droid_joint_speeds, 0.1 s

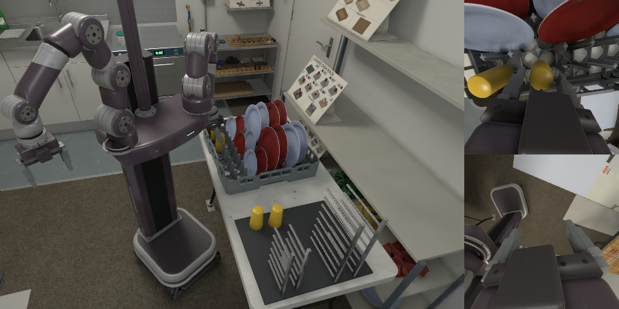R joints 75 -12 21 118 0 54 -75, 125 -443 445, 0 -1 -100, 0 -100 1, 94. L joints 123 21 72 107 -39 -28 -43, 23 367 118, 22 21 -95, 70 -72 0, 66. Torso joints 808. Base. Camera 955 -538 1083, -52 56 -65, 72 70 3

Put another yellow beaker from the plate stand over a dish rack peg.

[-0.01, -0.01, 0.00, 0.01, 0.00, 0.00, 0.01, 0.00, -0.35, -0.59, -0.34, 0.70, -0.14, 0.10, 0.09, 0.30, 0.000, 0.000, 0.000, 0.00]
